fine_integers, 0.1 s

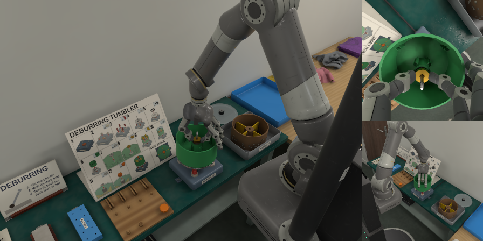R 489 87 994, 0 0 -100, -64 -77 0, 24, tips 0 -25 175, 30 96 176, 0 21 177, -30 95 176. Base. Camera -245 574 1812, 67 -38 -64, -50 -87 -1
48934,8695,99415,-29542,10629,23,2352,0,-2549,17544,3034,9574,17591,0,2133,17706,-3034,9483,17621,0,0,0

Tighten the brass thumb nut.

48905,8578,99444,-29466,10839,27,942,0,-1899,17392,3034,9484,17594,0,1084,17356,-3034,9471,17630,0,1,-4
